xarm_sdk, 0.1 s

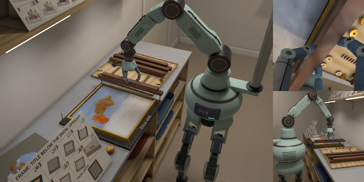R 59 -499 109, -2 0 -100, -100 3 2, 57, tips 0 -16 147, 41 24 147, -41 24 147. Base. Camera 1407 156 1110, -74 -33 -59, -42 91 1
arm.set_servo_cartesian([58.7, -499.1, 109.3, 178.8, -0.2, -91.4])
arm.set_gripper_position(343)
arm.move_thumb(0.0, -15.6, 147.4)
arm.move_index(40.8, 23.7, 147.2)
arm.move_middle(-40.7, 23.8, 146.8)
base.move(0.0, 0.0, 0.0)

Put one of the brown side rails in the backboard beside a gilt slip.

arm.set_servo_cartesian([58.8, -497.4, 107.8, 178.8, -0.1, -91.4])
arm.set_gripper_position(255)
arm.move_thumb(0.0, 4.1, 136.8)
arm.move_index(32.6, 8.8, 144.9)
arm.move_middle(-32.5, 8.8, 144.5)
base.move(0.1, 0.0, 0.0)
